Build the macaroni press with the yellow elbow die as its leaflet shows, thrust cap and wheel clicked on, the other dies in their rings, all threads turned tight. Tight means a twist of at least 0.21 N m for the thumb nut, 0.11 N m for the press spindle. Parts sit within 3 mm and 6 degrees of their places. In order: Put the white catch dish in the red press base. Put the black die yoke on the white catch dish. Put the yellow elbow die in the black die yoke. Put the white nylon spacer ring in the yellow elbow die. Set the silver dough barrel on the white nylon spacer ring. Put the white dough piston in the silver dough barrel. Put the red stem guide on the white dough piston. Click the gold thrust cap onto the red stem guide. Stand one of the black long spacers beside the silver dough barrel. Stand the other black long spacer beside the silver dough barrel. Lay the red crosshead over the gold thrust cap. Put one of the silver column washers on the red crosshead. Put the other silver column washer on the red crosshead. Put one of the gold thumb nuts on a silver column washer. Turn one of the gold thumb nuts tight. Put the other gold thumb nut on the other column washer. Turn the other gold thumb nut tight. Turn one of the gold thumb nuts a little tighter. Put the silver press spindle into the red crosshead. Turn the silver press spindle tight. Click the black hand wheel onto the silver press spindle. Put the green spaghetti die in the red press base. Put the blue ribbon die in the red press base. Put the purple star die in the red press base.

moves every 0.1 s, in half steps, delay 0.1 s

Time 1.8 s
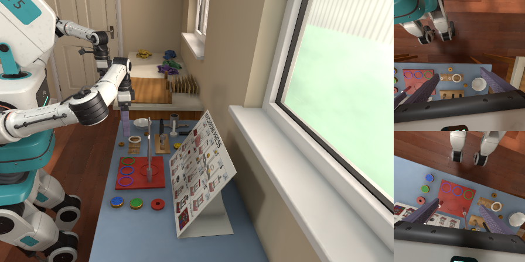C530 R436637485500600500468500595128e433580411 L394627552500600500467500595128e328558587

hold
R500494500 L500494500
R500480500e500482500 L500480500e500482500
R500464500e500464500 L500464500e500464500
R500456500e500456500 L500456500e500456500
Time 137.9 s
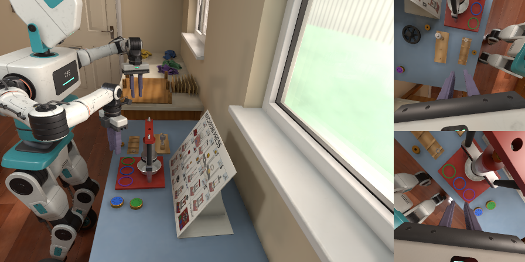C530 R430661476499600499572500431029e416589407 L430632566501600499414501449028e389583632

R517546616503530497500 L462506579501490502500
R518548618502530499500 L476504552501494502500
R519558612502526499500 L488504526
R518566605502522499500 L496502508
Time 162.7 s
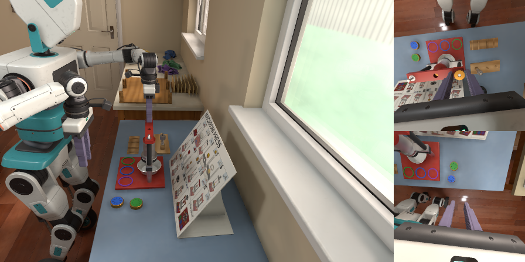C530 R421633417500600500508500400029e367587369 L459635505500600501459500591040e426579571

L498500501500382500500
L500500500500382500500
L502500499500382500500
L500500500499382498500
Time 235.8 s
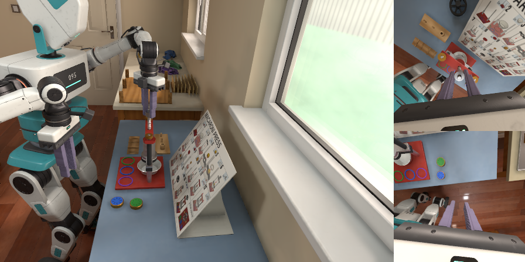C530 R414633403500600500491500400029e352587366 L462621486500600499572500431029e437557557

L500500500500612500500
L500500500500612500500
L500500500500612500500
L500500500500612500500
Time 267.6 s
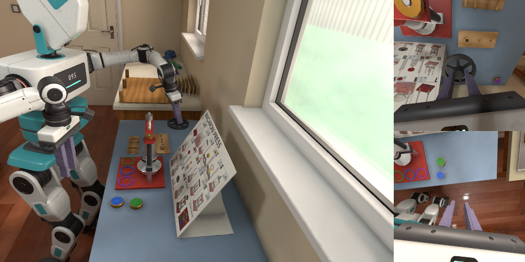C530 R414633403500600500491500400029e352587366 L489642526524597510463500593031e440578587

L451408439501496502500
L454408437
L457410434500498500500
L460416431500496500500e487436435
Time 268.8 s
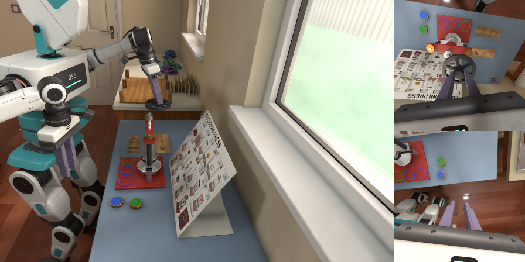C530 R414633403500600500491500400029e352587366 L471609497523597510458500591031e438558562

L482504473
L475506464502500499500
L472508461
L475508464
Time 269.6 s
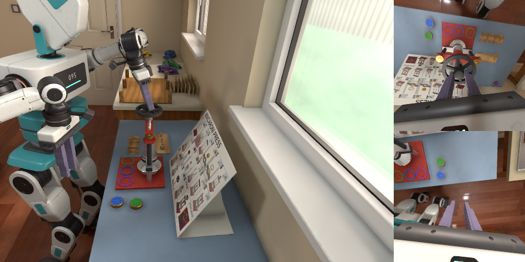C530 R414633403500600500491500400029e352587366 L463612486524596511458500591031e437558552

L500516500
L500510500
hold
hold
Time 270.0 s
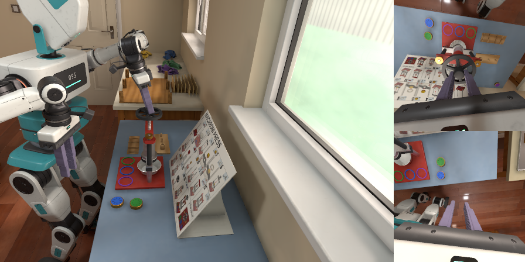C530 R414633403500600500491500400029e352587366 L463615486524597511458500591031e438559553

hold
hold
hold
L500510500
L500518500
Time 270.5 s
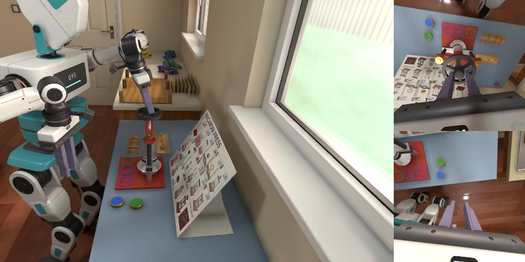C530 R414633403500600500491500400029e352587366 L463615486524597511458500591031e438559553

L500524500
L500530500
L500532500
L500530500
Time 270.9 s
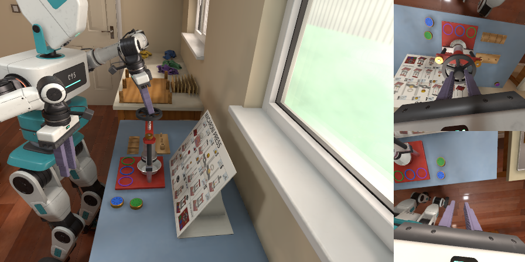C530 R413633403500600500491500400029e352587366 L463615486525596511458501591031e438559553

L500522500
L500512500
L500502500
L500496500
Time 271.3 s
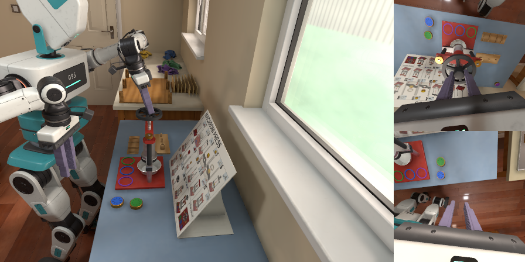C530 R414634403500600500491500400029e352587366 L463615486525596511458501591031e438559553

L500494500
hold
hold
hold
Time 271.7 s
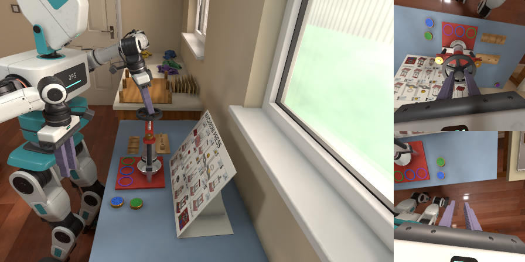C530 R414633403500600500491500400029e352587366 L463615486524597511458500591031e438559553

hold
L500494500501502502514
hold
hold
L500494500502500499500
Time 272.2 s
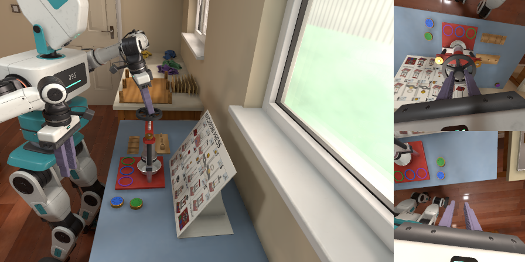C530 R414633403500600500491500400029e352587366 L463615486523597510459500591031e438559553

hold
L497500500
hold
hold
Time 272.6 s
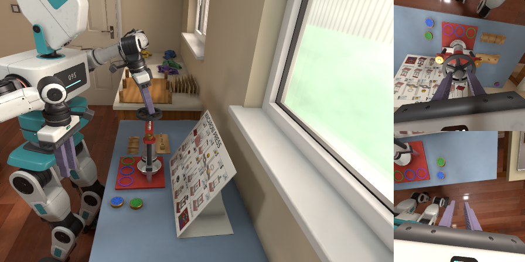C530 R414633403500600500491500400029e352587366 L463614486524596511459500591045e438559553

hold
hold
hold
L500502500
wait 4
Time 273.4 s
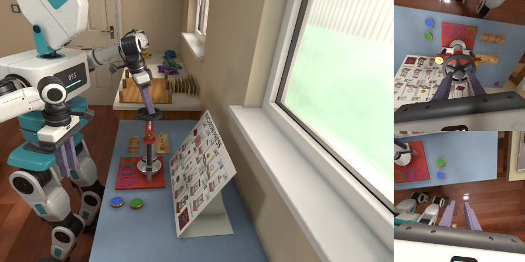C530 R414633403500600500491500400029e352587366 L463615486524596511459500591045e438559553

hold
hold
hold
hold
hold
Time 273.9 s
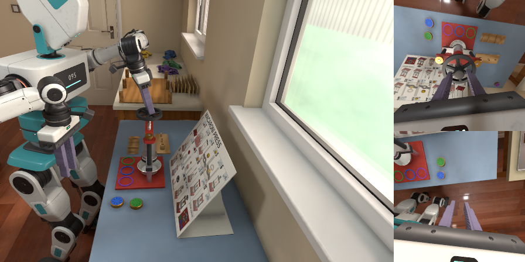C530 R414633403500600500491500400029e352587366 L463615486524596511459500591045e438559553

hold
R512514508 L500482500
R525532518500502497507 L500460500
R543554529499502493500 L498440504e476456499
R559572539499502490521 L496434517498498501500e467442510
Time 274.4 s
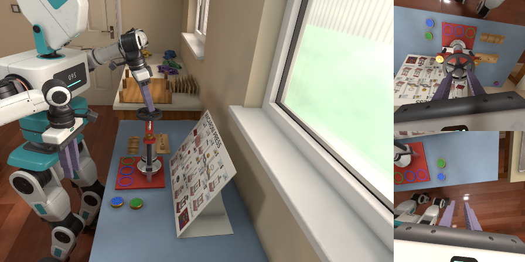C530 R418638406501600500490500401029e357588366 L463609486524597511459500591045e435554552

R570582546498504488500 L489456546498492504500e478460542
R575588549498506486536 L482492578497488505500
R578590552499506483500 L478522605496482508500
R577590550499506483505 L472540618495476510500
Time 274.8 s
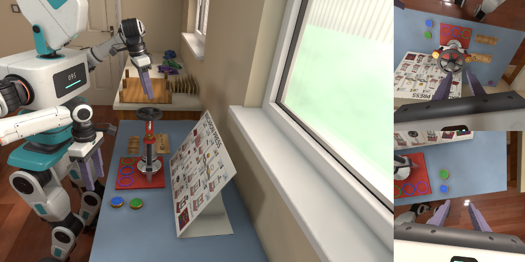C530 R433657416509600498487500401065e371592369 L460602499520597510453501588045e433550568

R577590550499506483500 L468552621493474511500
R577588550499506483500e571532534 L470558620495472512500e483538622
R571584547498504486500 L470558620493472514500e470542620
R563576541497504487500 L469558618492472512500e460550620
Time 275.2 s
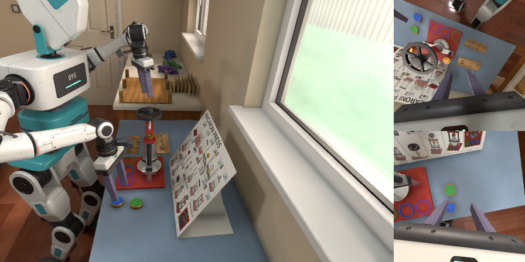C530 R449677427520598496482500402070e387599376 L453614525511599508436501577045e429558596

R547556531 L469558618493472511500
R532536520500502494500 L470558617492472509500
R518518509 L474556611494476508500
R505506503500500497500 L476550602495482507500
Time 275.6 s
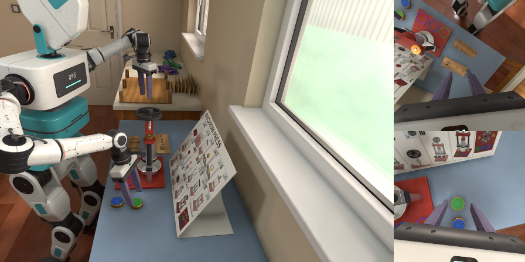C530 R458688433524597495480500402070e394604382 L447626551503600502422501562045e415573620

L481536576497488505500
L487524550500492503500
L494512524501496502500
hold
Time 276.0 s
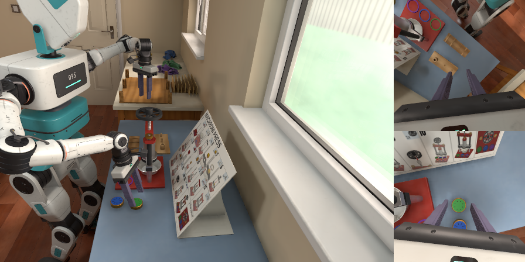C530 R459688433525597495481500402070e394604382 L443634565500600500417500555045e405581629

hold
hold
hold
hold
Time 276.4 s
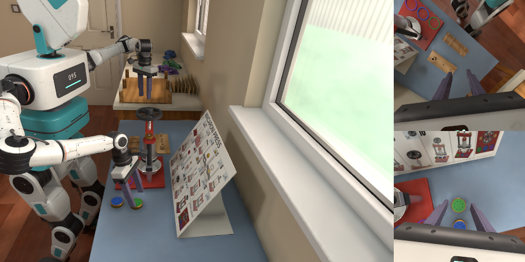C530 R459688433525597495481500402070e394604382 L443634566500600500417500555045e405581629

hold
R497498500
hold
R500500500
hold
R500504500
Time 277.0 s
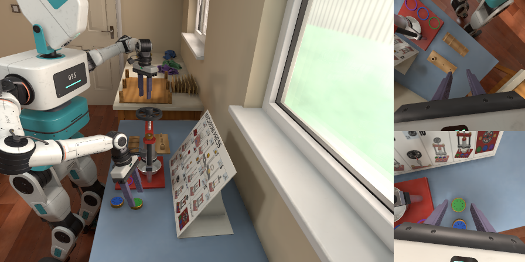C530 R458688433525597495481500402070e394604382 L443634566500600500417500555045e405580629

R500518500
R501532502
R500536503
R501528502500500500460
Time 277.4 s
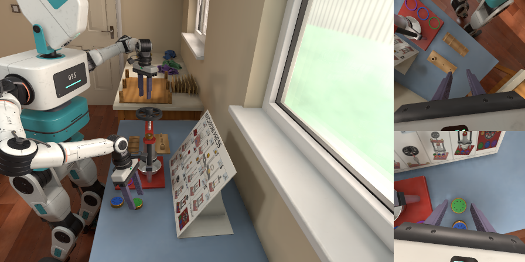C530 R459693433525597495481500402070e394606382 L443634566500600500417500555045e405580629

R500516500499500498460
R498506501499500498460
hold
R500500500501500502460
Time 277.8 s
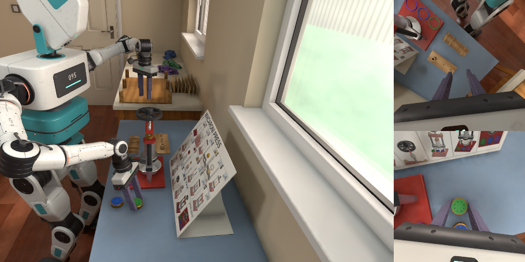C530 R458695434526596494480499402050e394607383 L443633566500600500417500555045e405580629

R500500500501500502490
R500500500500500500490
R500500500500500500490
hold
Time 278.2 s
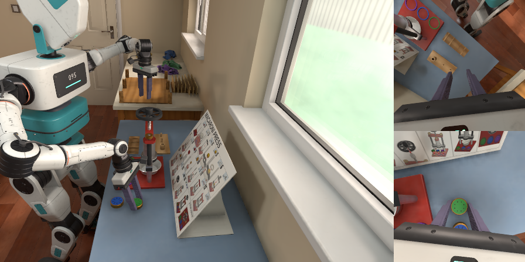C530 R458695434525597495480500402050e394607383 L443634566500600500417500555045e405581629

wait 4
R498480501
R494462505
R479450525
R459446548500498500500
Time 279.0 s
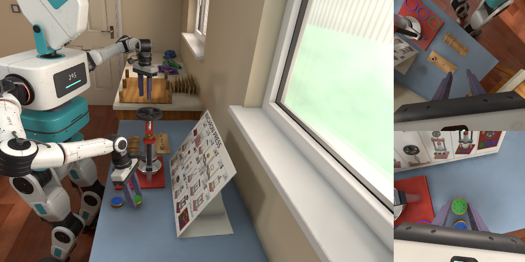C530 R456689436525597495480500402050e394605382 L443633565500600500417500555045e405581629

R449438564499496498500
R445434575500496500500e525476518
R446432582500496500500e539474530
R450432584501496502500e545470538
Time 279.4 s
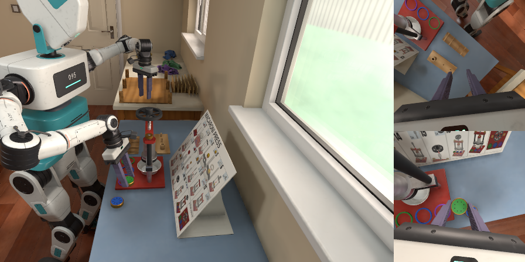C530 R445675452526596495483500401050e399600385 L443634565500600500417500555045e405580629

R456432587501496502500
R462434592500496500500
R467452601498494501500
R471472608
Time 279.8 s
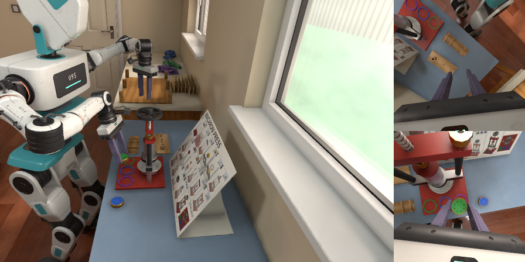C530 R436662472526596496487499401050e412595400 L443633565500600500417500555045e405581629

R478494607500496500500
R487510600502496499500
R492532575
R496554548503498500500
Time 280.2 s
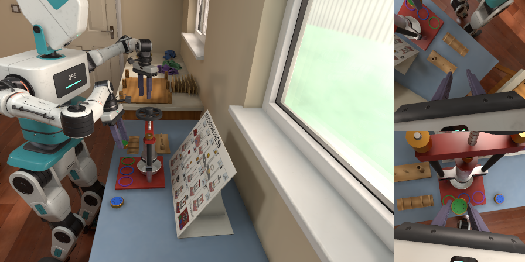C530 R432664493526596496489499401050e421597420 L443634566500600500417500555045e405581629

R499580530
R499594524e501546526
R500578518
R500552513500498500500
